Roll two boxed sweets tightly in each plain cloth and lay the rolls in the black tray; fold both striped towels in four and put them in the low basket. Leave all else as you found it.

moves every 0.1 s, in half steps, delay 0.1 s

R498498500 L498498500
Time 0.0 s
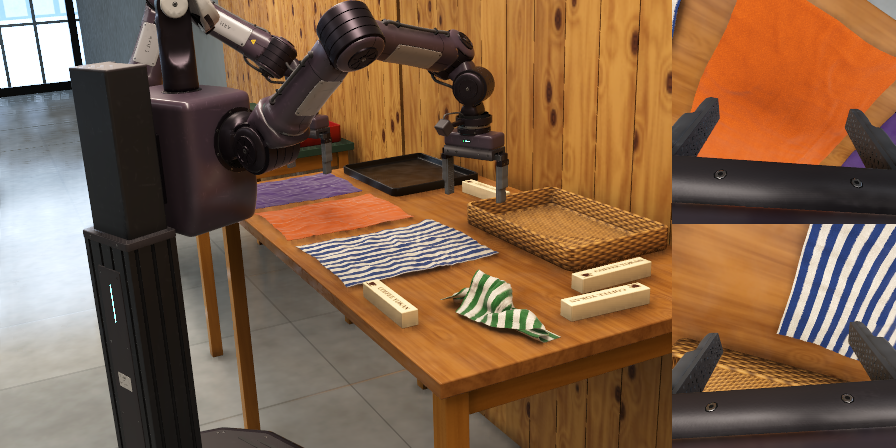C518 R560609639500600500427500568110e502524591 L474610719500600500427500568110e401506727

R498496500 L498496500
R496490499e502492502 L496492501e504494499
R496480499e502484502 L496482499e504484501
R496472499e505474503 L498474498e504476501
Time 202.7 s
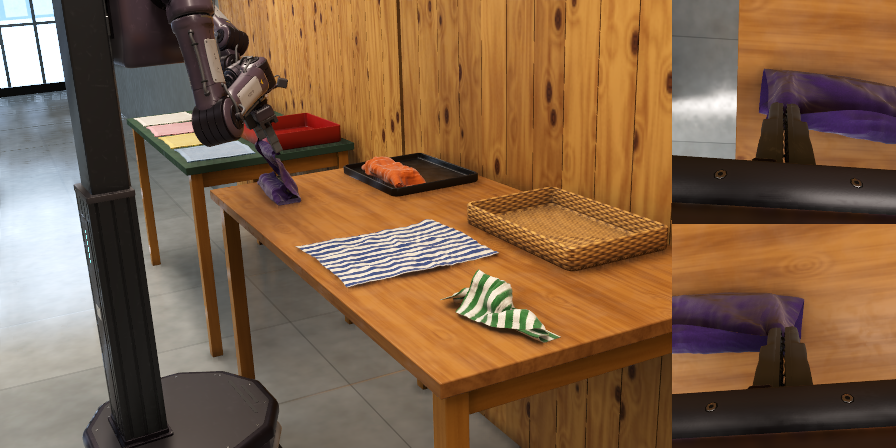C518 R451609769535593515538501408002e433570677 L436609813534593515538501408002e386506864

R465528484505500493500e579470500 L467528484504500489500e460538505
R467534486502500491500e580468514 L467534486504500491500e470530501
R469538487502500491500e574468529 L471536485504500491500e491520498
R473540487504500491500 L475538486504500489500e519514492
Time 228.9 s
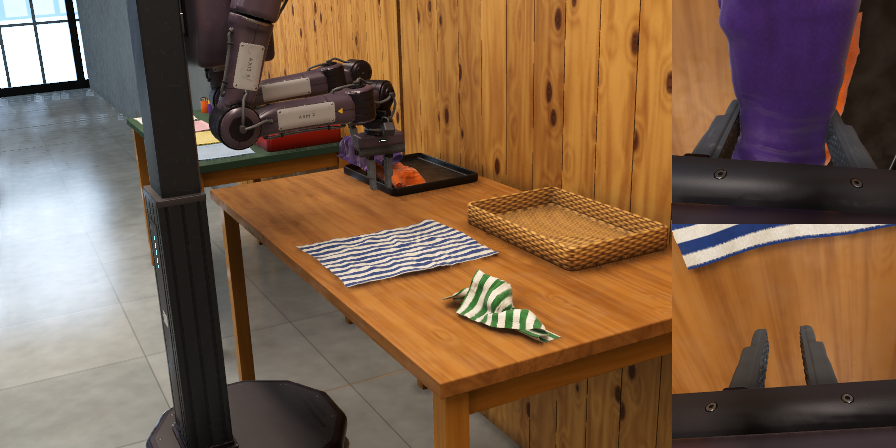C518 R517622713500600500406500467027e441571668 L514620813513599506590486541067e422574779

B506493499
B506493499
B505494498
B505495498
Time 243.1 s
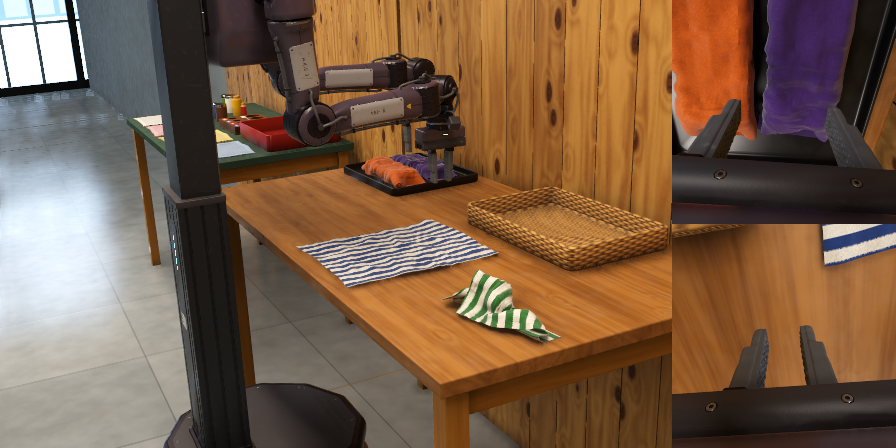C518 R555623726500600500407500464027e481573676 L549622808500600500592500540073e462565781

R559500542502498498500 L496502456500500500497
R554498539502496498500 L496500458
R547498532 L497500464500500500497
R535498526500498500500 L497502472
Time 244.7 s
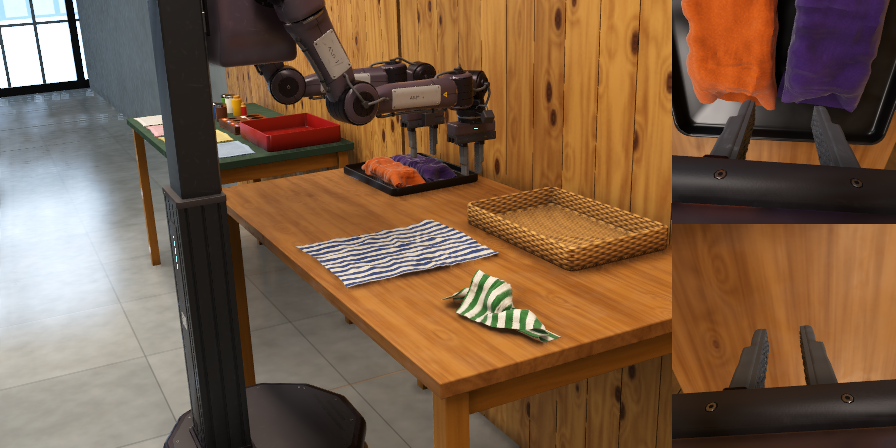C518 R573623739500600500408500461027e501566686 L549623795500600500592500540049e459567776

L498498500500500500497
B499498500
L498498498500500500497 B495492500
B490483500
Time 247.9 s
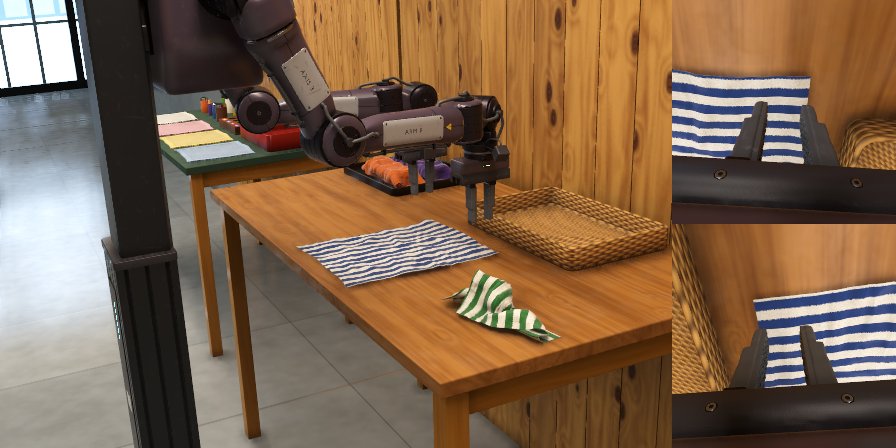C518 R564624647500600500408500460027e493565593 L539624703500600500592500540028e450566684

R506538501500498500507 L503540504500500500506
R506538501 L503540504
R502536500 L502534502
R500530500 L500530500
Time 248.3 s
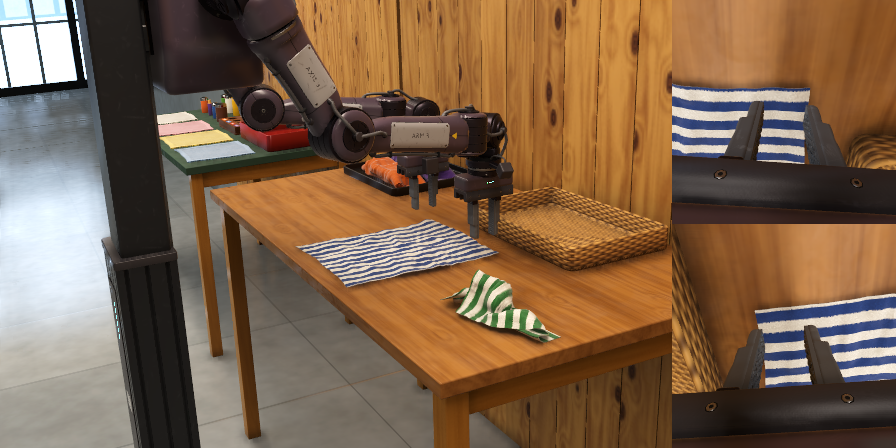C518 R566633647499600499409499460034e496564593 L541634704499600500592500540034e453565684

R498526500 L498528498
R498524500 L498524498
R498520498 L498518500
R498514498 L498512500
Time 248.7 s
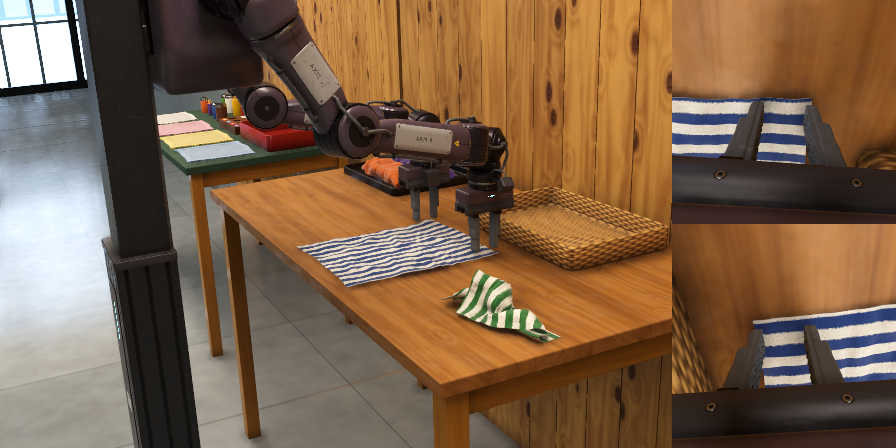C518 R566640648499600500409499459034e499563593 L541640704500600500592500540034e454564685

R498508500 L498510500
R498506498 L498508498
R498504498 L498504498
hold
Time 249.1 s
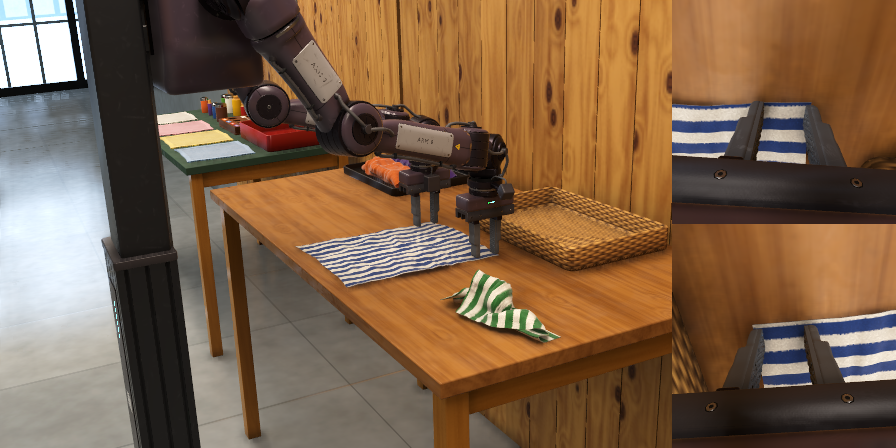C518 R566643648500600500409499460034e499562593 L541643704500600500592500540034e455564685

hold
R493502497500500500495 L493502497500500500494
R489502496 L489502496
R487502494500500500494 L487502496
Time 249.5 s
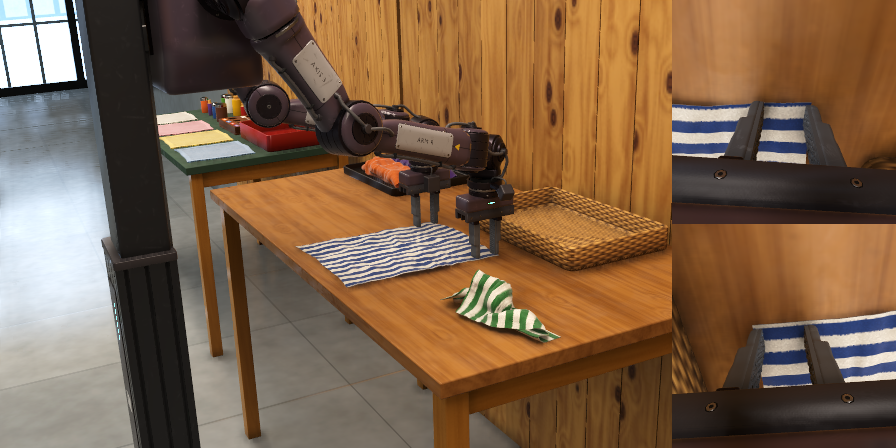C518 R566643648500600500409500460034e499562593 L541643704500600500592500540034e455564685

R489502494 L487502496
R491502496500500500494 L489502498500500500494
R491502496 L491502498
R491502496500500500494 L491502498500500500494
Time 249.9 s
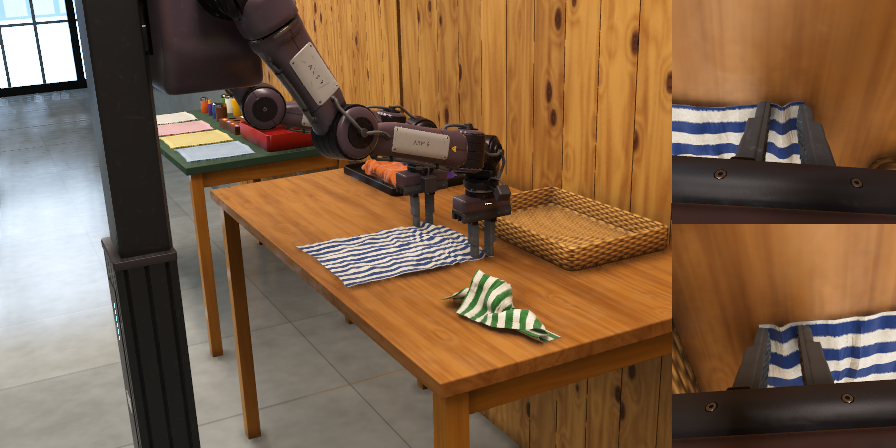C518 R565643647500600500409500460023e498563592 L539643704500600500592500540022e453565684

R491502496 L489502496
R491502496500500500494 L489502496500500500494
R491502494 L489502498
R493502495500500500497 L494502499500500500497
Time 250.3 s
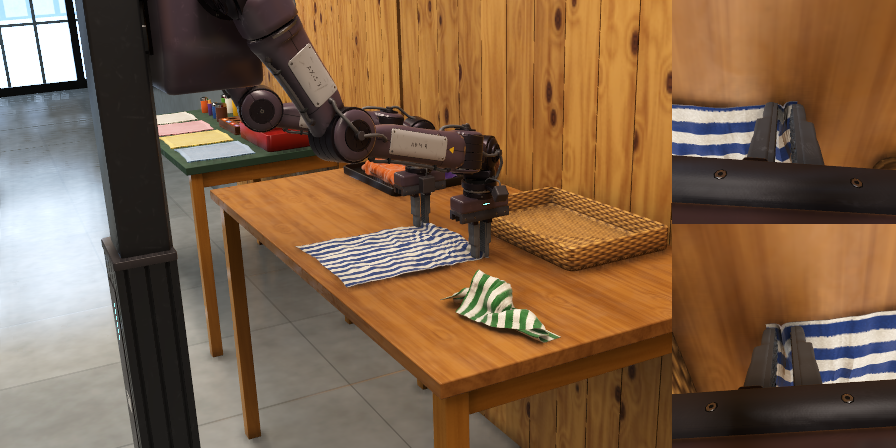C518 R563643647500600500409501460011e496564591 L538643703500600500592500540010e452566684

hold
L496502499500500502503
R496502499498500502497 L496502499500500502497
hold
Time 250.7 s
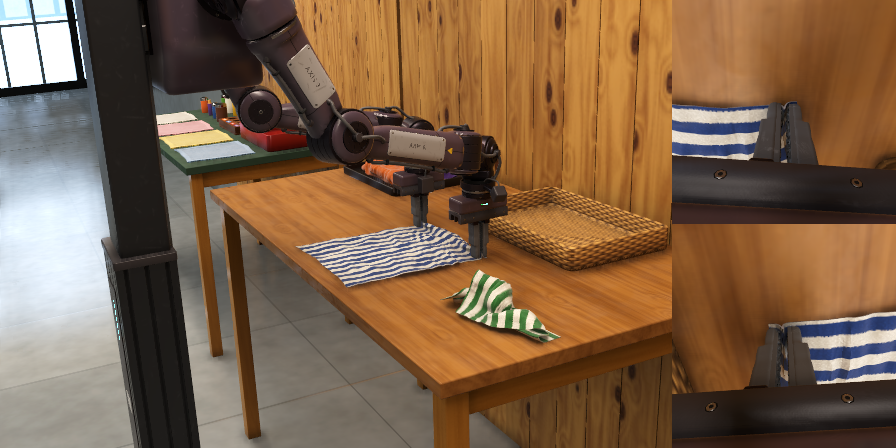C518 R563643646501600500409501459006e496565591 L538643703500600500592500540005e451566684

R495502497500500500500
L494502499500500500504
L494502499500500500504
R496502499500500500504
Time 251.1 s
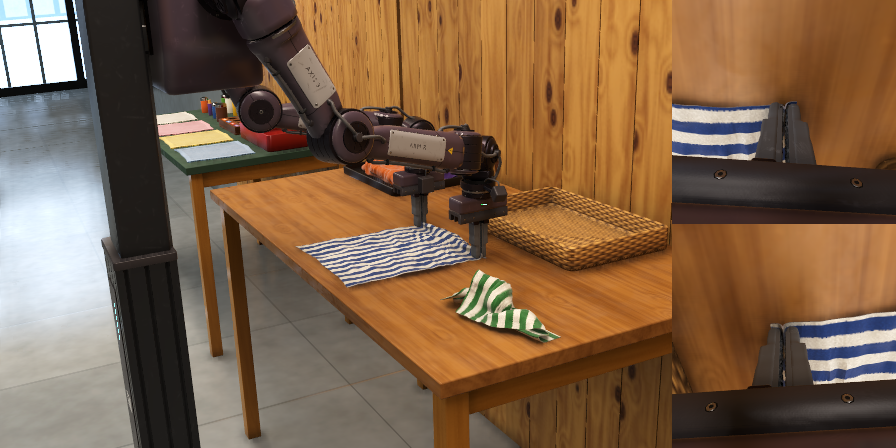C518 R563643646500600500409500459002e496565591 L538643703500600500592500540002e451566684

hold
hold
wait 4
R495494497 L496494499
R493484495500500498500 L493484497500500498500
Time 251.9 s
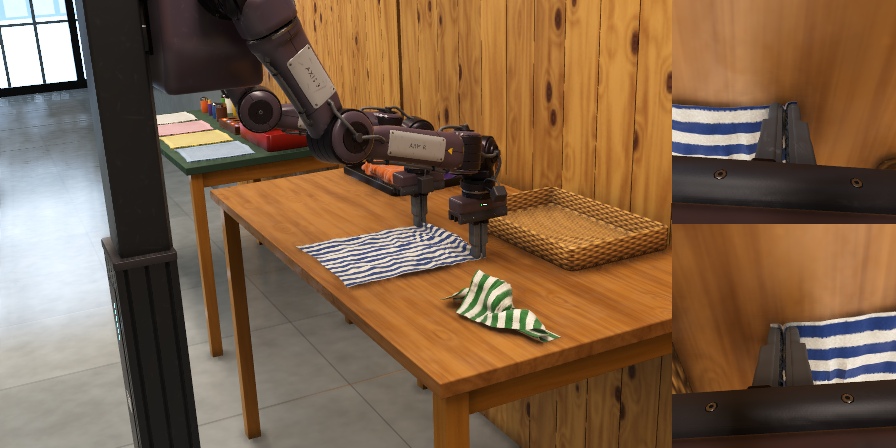C518 R563643646500600500409500459003e496565591 L537643703500600500592500540003e451566684

R493474497501500496500 L493476497501498496500
R491472498 L492472499
R493474497502500498500 L494474499502500498500
R496478499502500498500 L496478499502500498500
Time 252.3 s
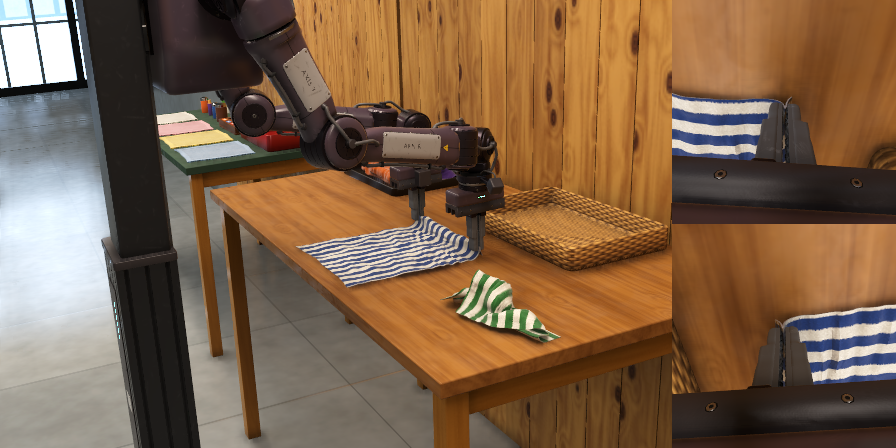C518 R562639646502600501409502459002e493567589 L536639702502600501591498541003e448568683

R498486498 L496486499502500498500
hold
hold
hold
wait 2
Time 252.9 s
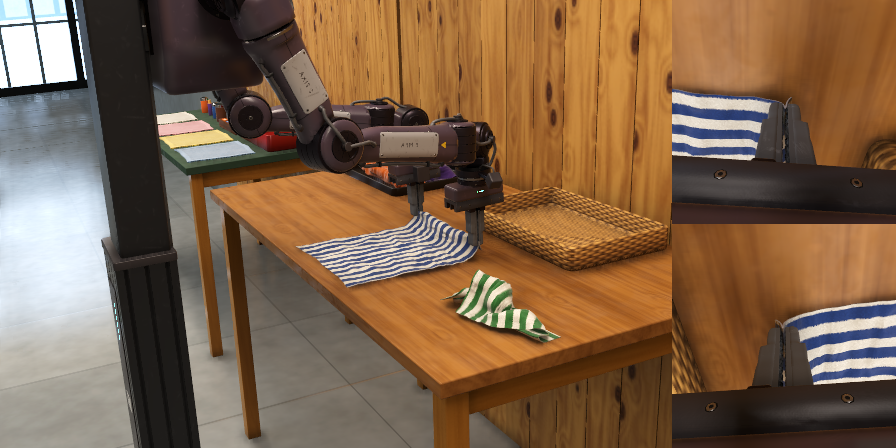C518 R561636645503600501409503459002e491567588 L536636702503600501591497541003e446569683

R489482496501500496500 L491482498501500496500
R480464493504500491500 L480464493502500491500
R474456489506500487500 L472456489506500489500
R469456487506500487500 L467456488506500487500
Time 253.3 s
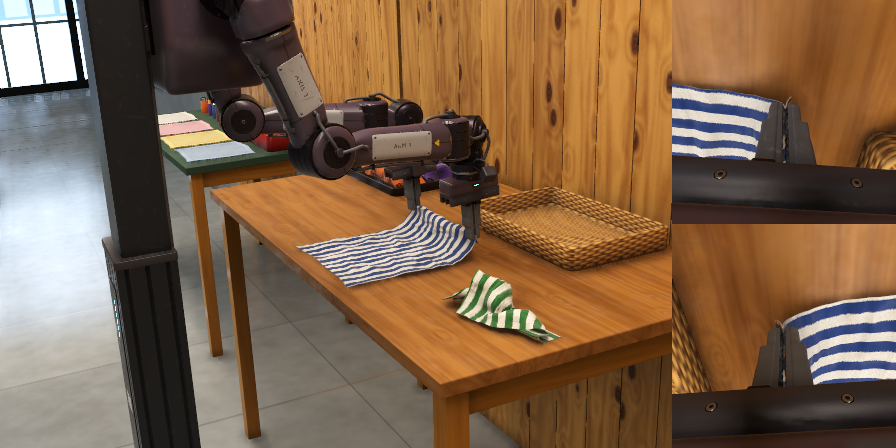C518 R559631645507600504409508459002e487569586 L534631701507600503591492541003e442570682

R465458486506500487500 L465458486506500487500
R465464484506500487500 L463464484506500487500
R460470483505500485500 L459470485507500484500
R456472480505500485500 L454472482507500484500
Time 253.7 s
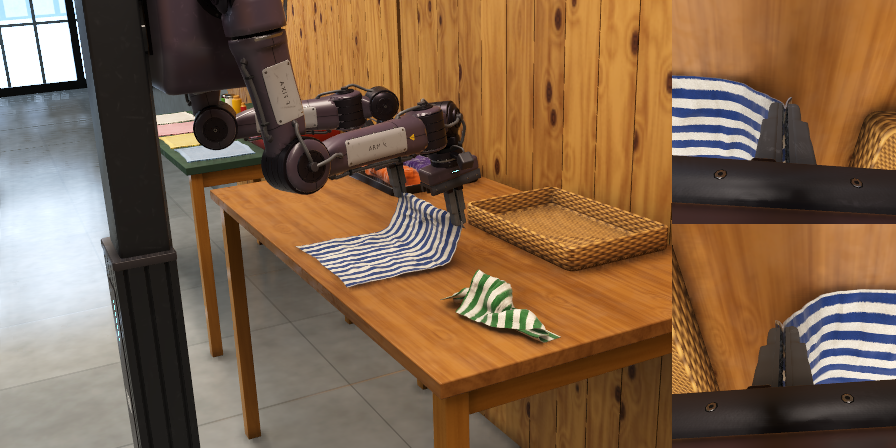C518 R551622641518598508410520460002e477573578 L526622698518598508590480540003e428573682

R449474479507500484500 L449474479507500484500
R449478477507500484500 L447480479507500484500
R447486477507500484500 L447486479505500485500
R447490477507500484500 L447490479505500485500e430484531
